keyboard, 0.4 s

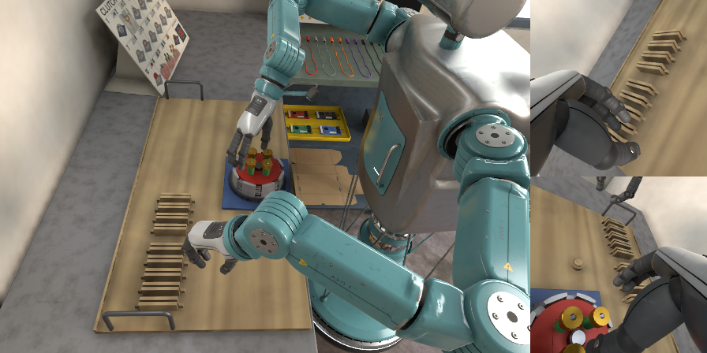R 14 567 619, -1 100 -2, -62 -3 -78, 75, tips 16 3 125, 23 92 127, 7 94 125. L -45 576 337, 0 100 -1, 91 0 -41, 25, tips 15 -27 124, 24 -67 125, 6 -67 125. Base. Camera 1552, 6 72 69, 100 -8 0

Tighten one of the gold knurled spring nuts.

R> a1 f3 i1 q12 x31 thumb -1 15 0 index 0 -12 0 middle 0 -16 -1
